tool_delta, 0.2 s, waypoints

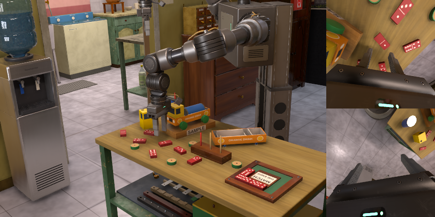R -94 272 1918, 0 100 0, 10 0 -99, 110. L -41 605 1419, 0 100 -1, -54 -1 -84, 46. Base. Camera 666, -2 34 94, 100 5 0

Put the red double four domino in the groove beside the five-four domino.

R500500500 L450475500500499497500
